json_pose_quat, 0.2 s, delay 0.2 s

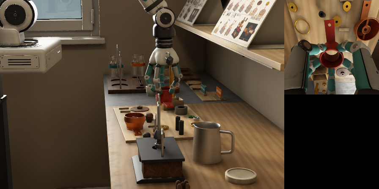R 551 62 137, 1 1 -100, -69 72 0, 52, tips 0 -34 146, 32 -10 146, 20 28 146, -20 28 146, -33 -10 146. Base. Camera 472 -1559 488, 0 97 -22, 100 0 -1
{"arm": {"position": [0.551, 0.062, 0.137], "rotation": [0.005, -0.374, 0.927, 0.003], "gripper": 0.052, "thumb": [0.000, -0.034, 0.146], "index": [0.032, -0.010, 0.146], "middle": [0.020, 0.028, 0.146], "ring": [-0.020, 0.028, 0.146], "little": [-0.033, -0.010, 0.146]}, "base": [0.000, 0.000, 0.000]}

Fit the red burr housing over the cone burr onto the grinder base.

{"arm": {"position": [0.543, -0.040, 0.200], "rotation": [0.002, -0.359, 0.933, 0.002], "gripper": 0.037, "thumb": [0.000, -0.021, 0.141], "index": [0.016, -0.005, 0.139], "middle": [0.010, 0.013, 0.139], "ring": [-0.010, 0.014, 0.139], "little": [-0.016, -0.005, 0.139]}}
